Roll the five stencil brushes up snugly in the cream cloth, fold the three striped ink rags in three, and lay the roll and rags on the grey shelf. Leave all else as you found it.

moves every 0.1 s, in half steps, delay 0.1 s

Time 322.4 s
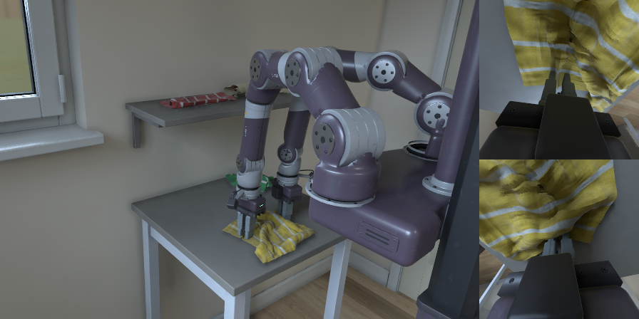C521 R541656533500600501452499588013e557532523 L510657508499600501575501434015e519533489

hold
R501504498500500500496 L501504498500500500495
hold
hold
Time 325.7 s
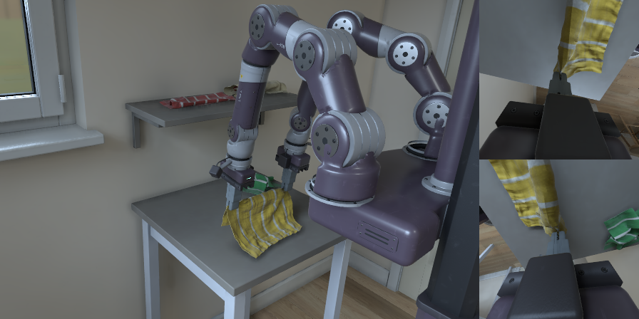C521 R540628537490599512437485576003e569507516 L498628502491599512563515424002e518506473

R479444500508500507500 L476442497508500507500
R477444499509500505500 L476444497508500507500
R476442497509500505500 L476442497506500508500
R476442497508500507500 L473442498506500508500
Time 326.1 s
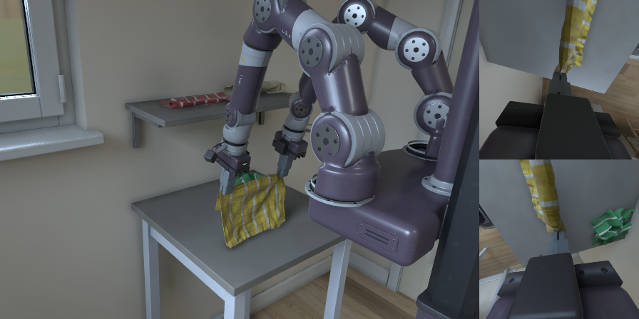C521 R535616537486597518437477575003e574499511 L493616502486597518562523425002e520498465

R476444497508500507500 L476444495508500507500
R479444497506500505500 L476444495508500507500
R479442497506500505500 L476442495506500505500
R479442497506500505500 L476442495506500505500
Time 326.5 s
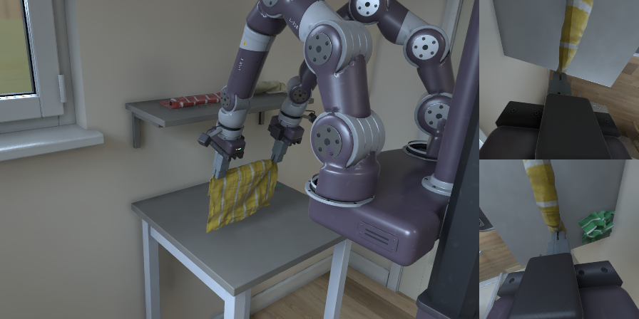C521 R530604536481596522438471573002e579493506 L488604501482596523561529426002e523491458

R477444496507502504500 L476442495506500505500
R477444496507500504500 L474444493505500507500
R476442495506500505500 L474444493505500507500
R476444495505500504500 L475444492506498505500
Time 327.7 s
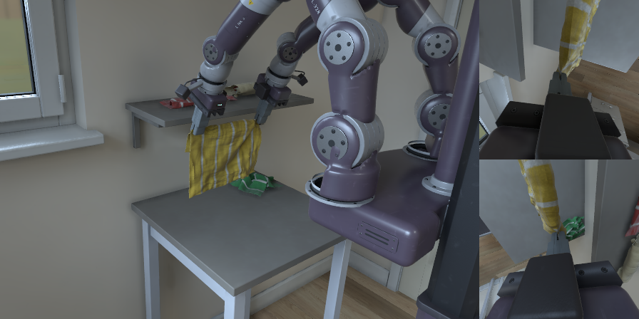C521 R516575533474591532441459570002e586484497 L474576498475591532558540429002e530481443

hold
hold
L504498498
hold
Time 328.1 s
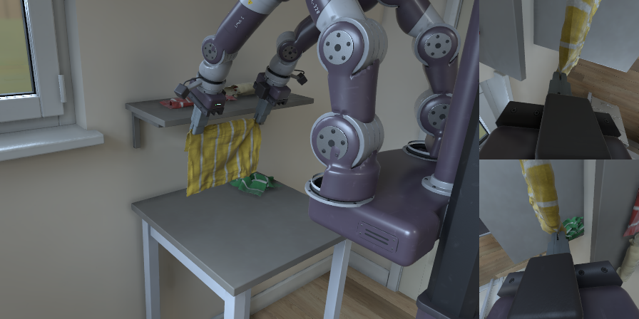C521 R516575533474591532441459570002e586484497 L474576498475591532558540430002e530481443

hold
hold
hold
hold
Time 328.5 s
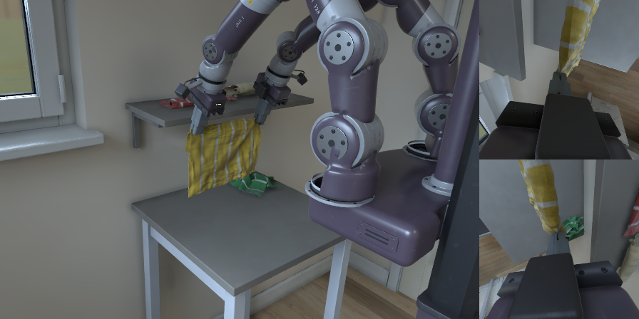C521 R516575533474591532441459570002e586484497 L474576498475591532558540430002e530481443

hold
hold
hold
hold
hold
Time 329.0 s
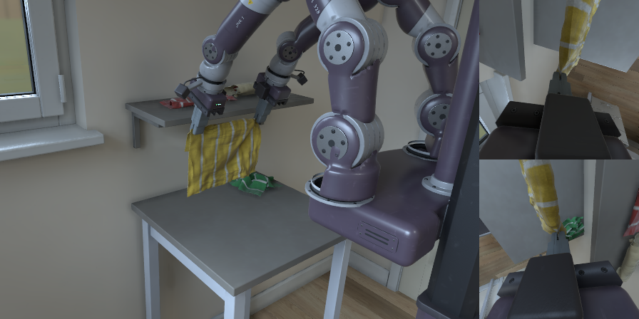C521 R516575533474591532441459570002e586484497 L474576498475591532558540430002e530481443

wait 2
L501496498
R503490500e499492502 L501490498e500492500
R503478500e499480502 L501478498e500480500
R504466498e499468502 L503466500e500468500
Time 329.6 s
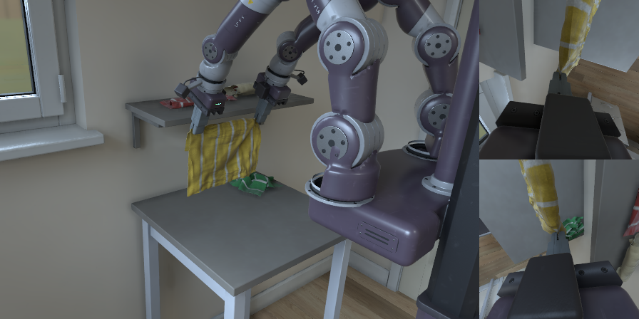C521 R516574534474591532441459570002e586482497 L474574498475591532558540430002e530479443

R504458498e500460500 L503456500e500460500
R503448500e500454500 L501448498e503454497
R503444500e503452500 L501444498e504452495
R503448500e502454501 L501448498e501454498
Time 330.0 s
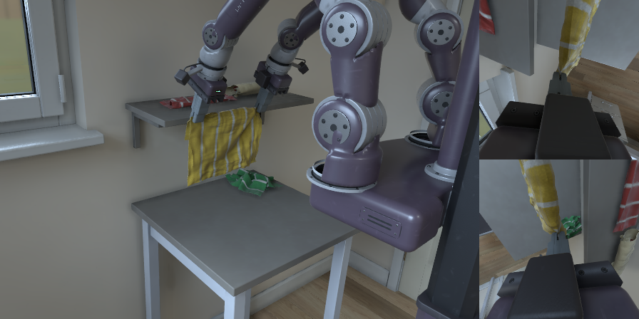C521 R516564533474591532441459570002e587473497 L474565498475591532558540430002e531470442

R503452500e500456500 L503452500e500454500
R503456500e499458502 L503456500e500456500
R503456500e500458500 L501454498e500456500
R503454500e500456500 L501452498e501456498
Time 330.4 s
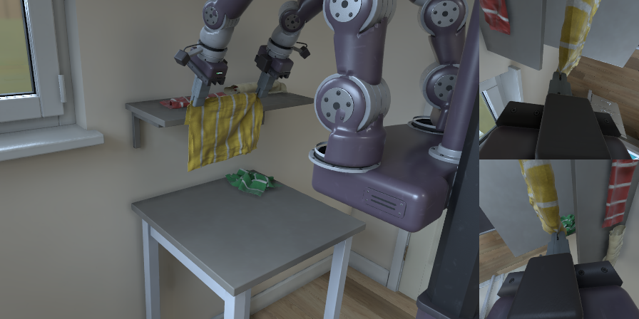C521 R516555533474591532441459570002e587464497 L474555499475591532558540430002e531460442

R503456500e499456502 L501456498e500456500
R504456498e499456502 L503458500e499456502
R503456500e499456502 L503456500e499454502
R503452500e500456500 L503452500e501454498
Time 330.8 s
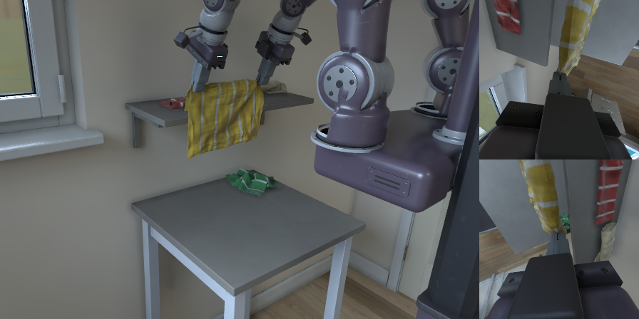C521 R516546533474591532441459570002e587455497 L474546499475591532558540430002e531451442

R503452500e500456500 L501452498e501456498
R504456498e499456502 L503456497e500456500
R504456498e499456502 L503456497e500454500
R503452500e499456502 L503452500e500454500
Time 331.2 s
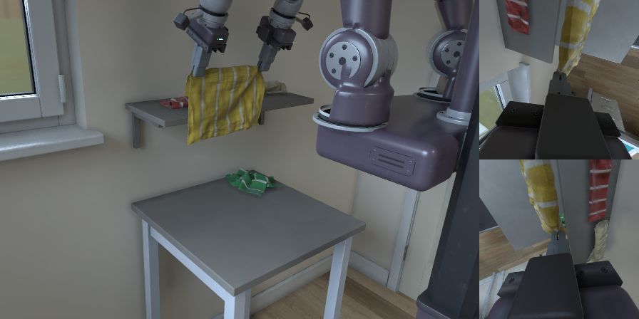C521 R516537533474591532441459570002e587445497 L474537498475591532558540429002e531442442

R503454500e499456502 L503454500e500456500
R504462501e496458502 L503460500e497458503
R503470500e495462503 L501468498e496460505
R503480500e496476502 L501480498e496474505
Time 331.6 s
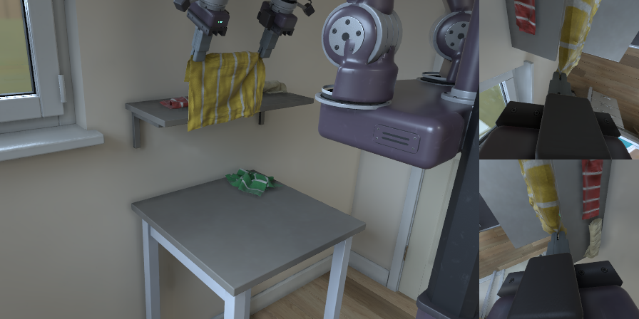C521 R516528533474591532441459570002e586437497 L474528499475591532558540430002e530433443

hold
hold
hold
hold
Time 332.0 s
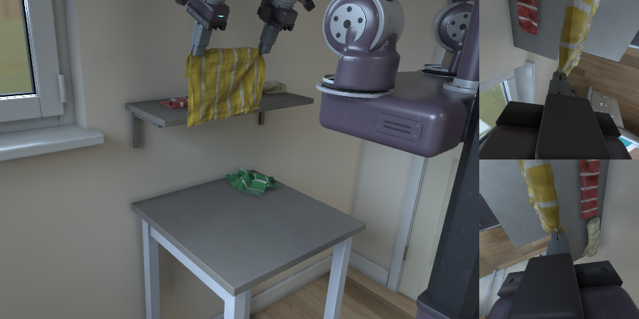C521 R516527533474591532441459570002e586436497 L474527499475591532558540430002e530432443

hold
hold
R502496504 L500494503500500503500
R496494510 L496492510
R493492518 L491488516
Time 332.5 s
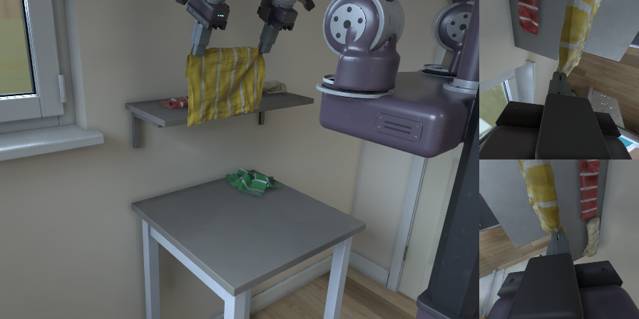C521 R516526534474591531441459570002e586436498 L474527499474591532558541430002e530432443

R487490524 L486486522
R484486528502502501500 L484486528502498501500
R482486532 L481484531
R482488532 L482484530
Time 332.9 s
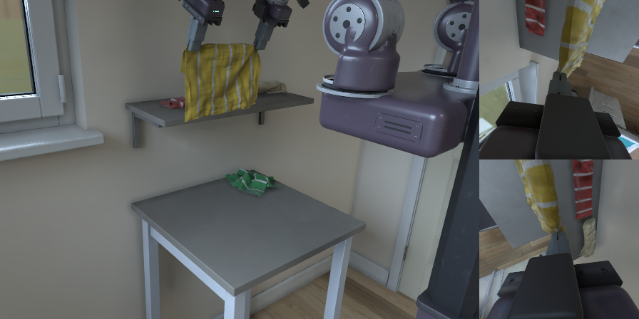C521 R512524540474591532442459570002e583437500 L470524505474591532558541430002e527433446

R482492530502500501500 L482486530502500504500
R481492531 L481492528
R481494531 L479492530
R481496531502500501500 L478494531502500501500
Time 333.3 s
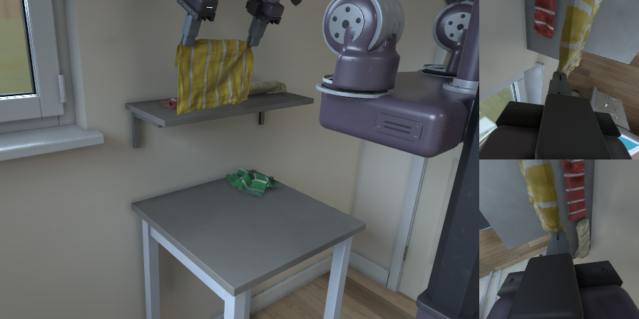C521 R507523547474591532442459570002e580440504 L465522512472591532558542430002e524435450

R480496533 L478496531
R480496533503500503500 L479496530
R481498531 L481496531502500501500
R481496531 L479496530503500503500
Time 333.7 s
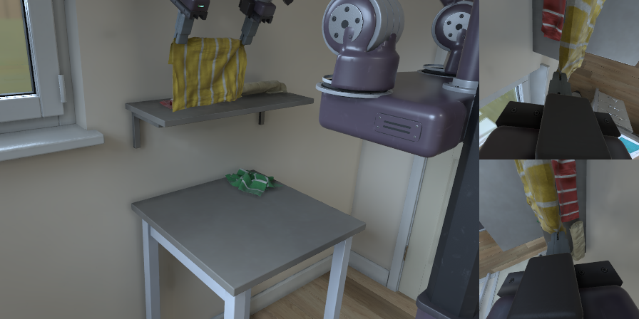C521 R502523553473590533442457570002e576443507 L460522519472590533558543430002e520438455

R480496533 L478496531
R480498533 L477496530
R479498530502500501500 L478496528
R479498530 L478496528
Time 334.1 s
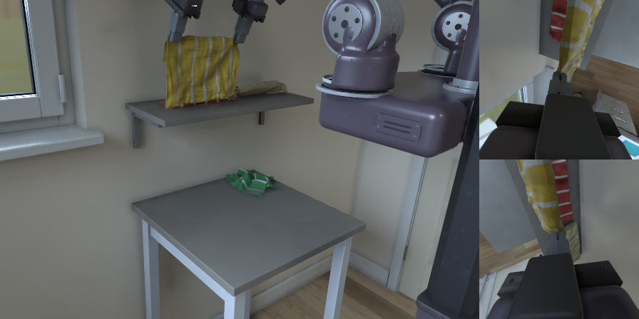C521 R497522560473590533442457570002e572448511 L455522525472590534557544431002e516442459

R479498530 L478498528
R477500533 L474500530
R474502533 L472502532
R475508532 L474506530
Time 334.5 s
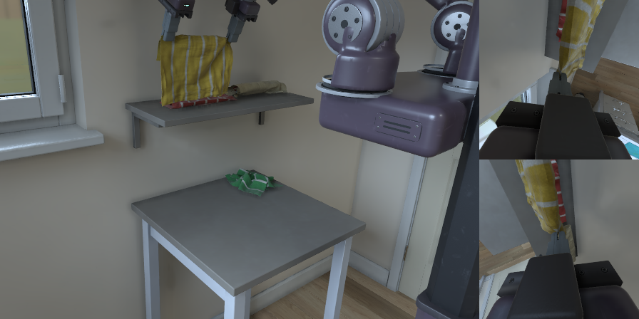C521 R492523567473590533442457569002e567454516 L450522532472590534557544431002e512448464

R478512528 L476510527
R488518516 L487516515
R502522501498500499500 L500520500500500500500
R517526486495500496500 L513526485495500496500
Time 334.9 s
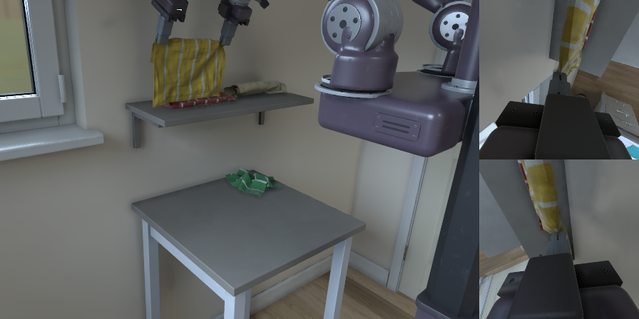C521 R488526571473590533442457570002e564459518 L446526536472590534557544431002e509452468

R524530478494500495500 L521528476493500496500
R524530476492500493500 L522532474491500495500
R524532476492500493500 L521532476492498493500
R522530477492502493500 L520530477492498493500
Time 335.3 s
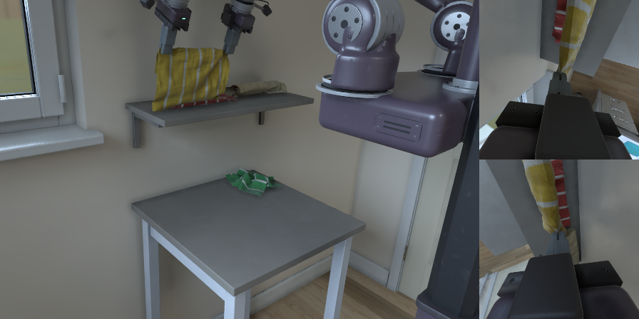C521 R492532567476593529441463571002e564460518 L450532532475592529559538429002e509453468

R522530477492502493500 L521528476492500493500
R524526478494500495500 L521526476491500495500
R523522480494500495500 L520524477493500496500
R519516484 L517516483495500496500
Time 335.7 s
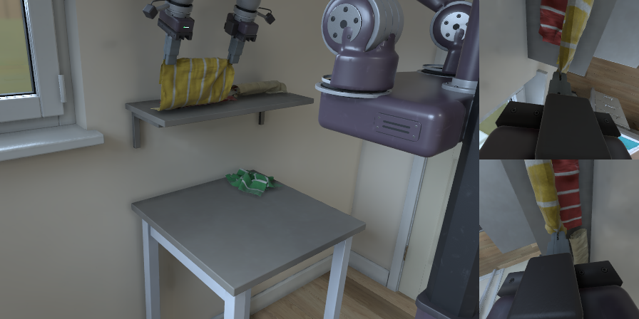C521 R496539562480595524440469573002e564459517 L454539527479595524561532427002e509453467

R513512488498500496500 L513510488497500497500
R509506492
R505502497498500499500 L504502495
hold
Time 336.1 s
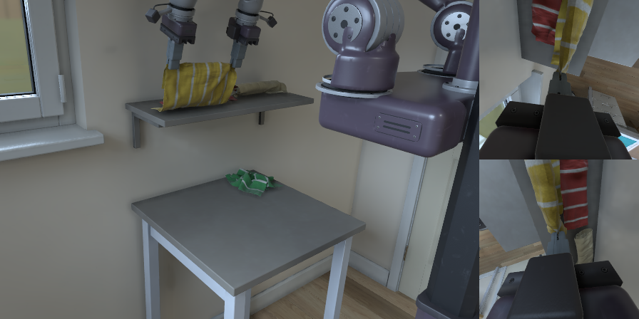C521 R497541561481596523439471574002e564459517 L455540526481595523561530427002e509453467

hold
hold
hold
hold
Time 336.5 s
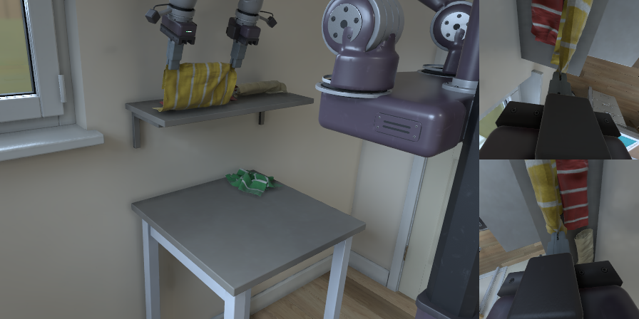C521 R497541561481596522439471574002e564459517 L455540526481595523561530427002e509453467

hold
hold
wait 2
R507498495 L505498494
R509498492498500499500 L510498488498500499500
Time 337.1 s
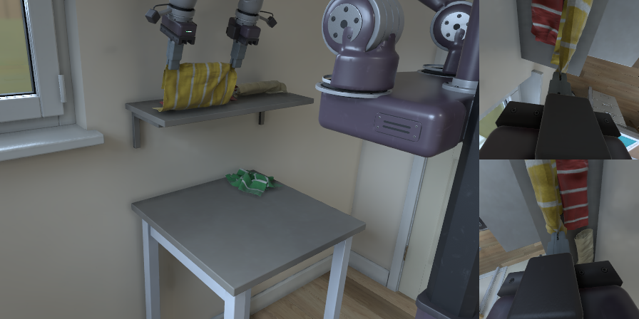C521 R497541560481596522439471574002e564459517 L455541525481595523561530427002e509453467

R513498488497500497500 L517498480497500497500
R517498486495500496500 L521498476494500498500
R520500483495500496500 L522498474493500496500
R521500481494500495500 L522500477494500495500
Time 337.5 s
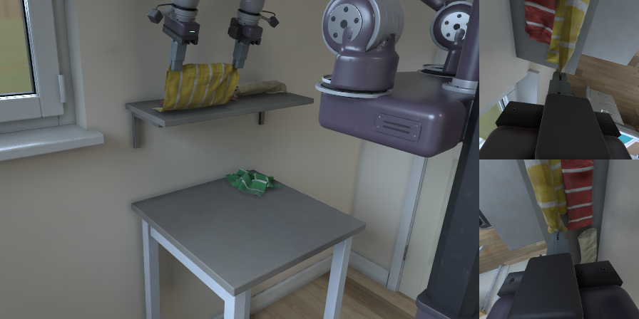C521 R499541558483597520439474574002e565458516 L458541522482596521562527426002e511451466

R519504482494500495500 L520502480494500495500
R519506482495500496500 L516508482494500495500
R519514482497500495500 L513514485494500498500
R517520483497500495500 L510520488494500498500
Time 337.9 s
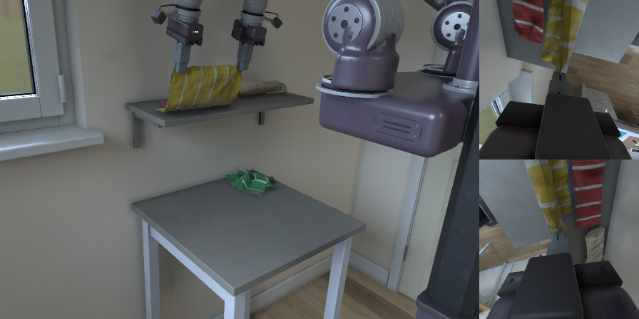C521 R503543554486598516438479575002e566456515 L462543518486598517562522425002e511450465

R516526485495500496500 L509524489495500496500
R515528486495500496500 L508528491495500496500
R512528489495500496500 L508528491495500496500
R511528491495502496500 L507526492
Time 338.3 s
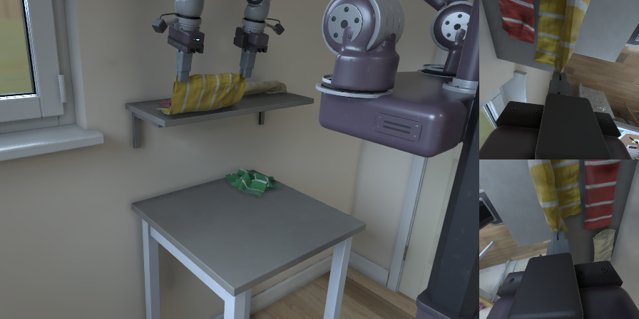C521 R505548552489598513437482576002e565457515 L463548517489598514563518424002e510452466

R508526494497502497500 L505526494496500499500
R510526495497500497500 L505524494496500499500
R508520497 L505518497
R504512498 L505512497
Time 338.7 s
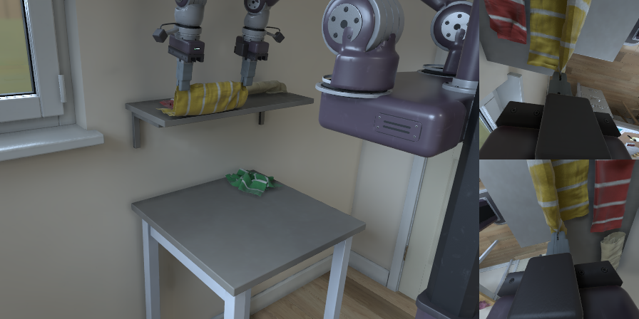C521 R506554550491599511437486576002e564460516 L463553516490599511563515424002e509455468

R503506500
hold
hold
hold
hold
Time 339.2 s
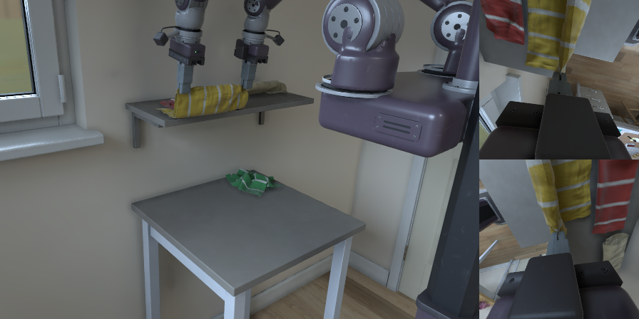C521 R506555550491599511437486576002e563461517 L464554516490599511563515424002e509455468

L501498498
R503500500 L500502500
R502502501 L499506502
R499506504 L497508503
R495508509 L496510507
R491506513502500501500 L491506513
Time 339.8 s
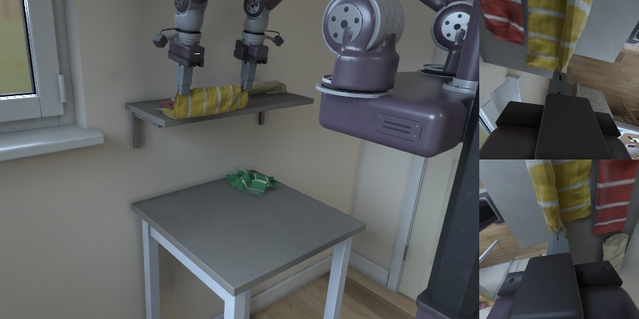C521 R506556551491599511437486576002e563463517 L463556516490599511563515424002e507457469

R487502518503500503500 L487502518503500503500
R484502521505500504500 L483500520505500504500
R483502522507500504500 L482502521506500505500
R484502521507500504500 L483502520506500505500
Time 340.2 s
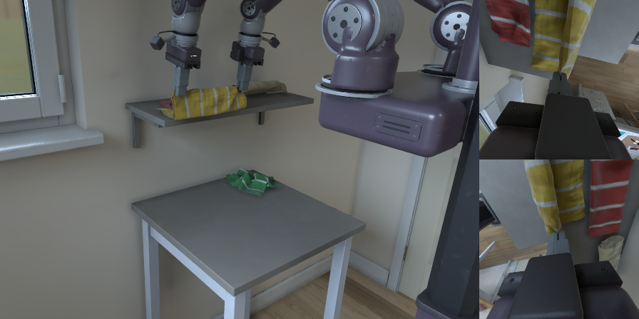C521 R502557555489599513437483576002e561466519 L460557520489599513563517424002e506460471

R486504519505500504500 L484504518506500505500
R486508519505500504500 L484508518505500504500
R487512521505500504500 L486508519505500504500
R489512519505500504500 L487512518505500504500
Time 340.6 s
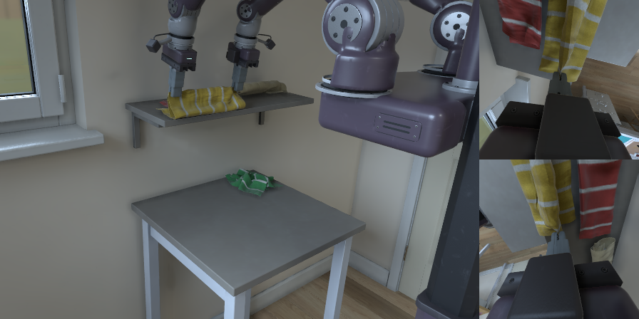C521 R498559559487598516438479575002e559470520 L456559524486598517562522425002e504464473

R487514518505500504500 L487512515505500504500
R488514516505500504500 L488514514505500504500
R490516515505500504500 L488514514
R491516513505500504500 L488516514502500504500
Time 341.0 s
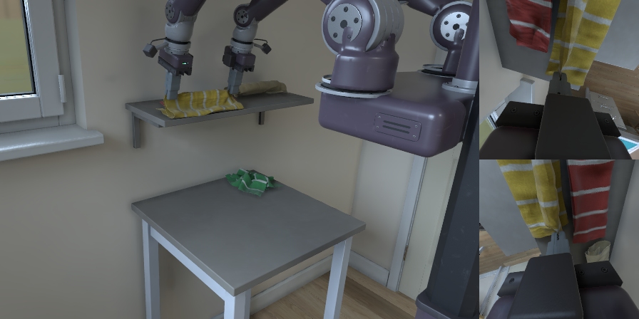C521 R495562563484597519438476575002e558474522 L453562528484597520562525425002e502468474

R491518513505500504500 L490516512503500505500
R494518510 L492518512505500504500
R496518507503500503500 L495518509503500503500
R498514506503500503500 L497514503503500503500
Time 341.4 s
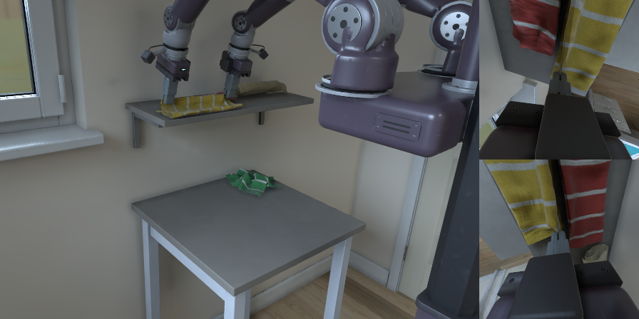C521 R493566565482596521439473574002e557478523 L451566531482596522561528426002e501472476

R499508504 L499506502
L501502498
R506500500
hold
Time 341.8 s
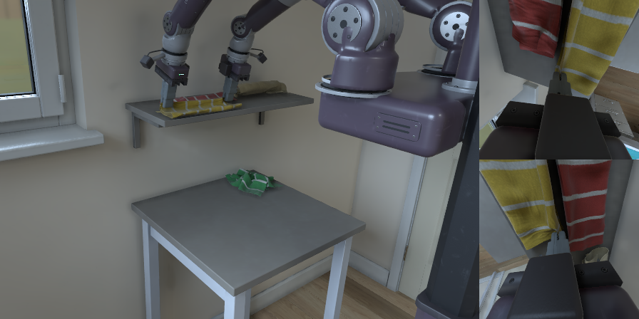C521 R492568566481596522439471574002e556479523 L450568531481596523561530426002e501473476

hold
hold
R504502498 L503500497
R504504498503502500510 L503502497499500502510
R503502500 L501502498
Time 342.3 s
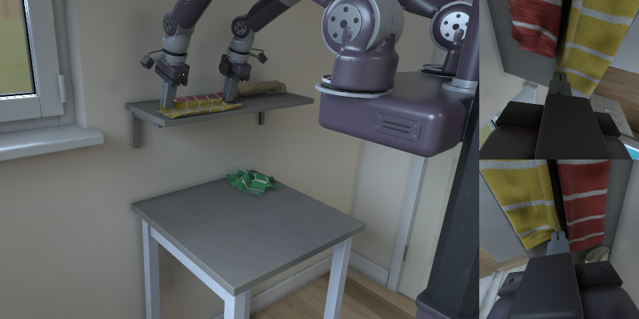C521 R492568566481596522439471574002e556480523 L450568531481596523561530426002e501473476

R500498503500500500511 L500498503502500501507
R499494504 L498494506
R499494504500500500503 L498492506500500500504
R497486503 L499488504
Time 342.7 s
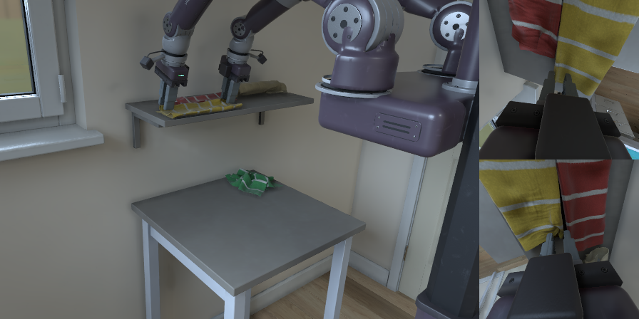C521 R492568567482596522439471574024e556481523 L449568532481595523561530426024e501474477

R499480502 L502480501
R505470494 L507470495
R513464488500500500505 L513462488500500500504
R520460480 L520460480
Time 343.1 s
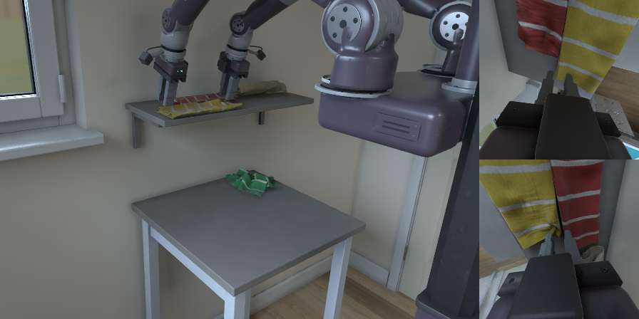C521 R492564567482596523439471574029e557476523 L449564532481595523561530426028e502470475

R522460477 L524462476
R521468479 L522470477
R517480483 L517478483
R511490491
